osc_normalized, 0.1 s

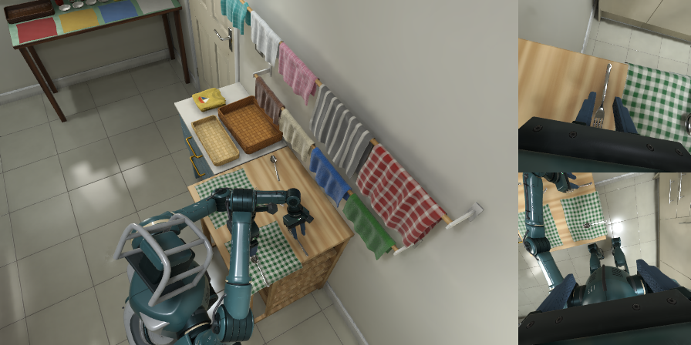R 286 -36 522, 0 0 -100, 0 -100 0, 110. L 612 53 64, 1 -42 -91, -100 0 -1, 31. Base. Camera 72 -460 1510, 30 50 -81, 88 -48 3

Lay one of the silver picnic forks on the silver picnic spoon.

[0.000, 0.000, 0.000, 0.000, 0.000, 0.000, -1.00, -0.002, -0.004, -0.024, 0.000, 0.000, 0.000, 0.43, 0.000, 0.000, 0.000]
